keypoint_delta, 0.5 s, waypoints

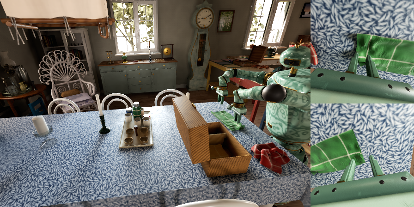R 568 589 1189, 0 100 -4, -10 4 99, 40. L 588 613 916, 10 99 -5, -10 6 99, 22. Base. Camera 683, -1 44 90, 100 3 0

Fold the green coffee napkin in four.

R491527481505501502496500500 L522395326460493534455505533
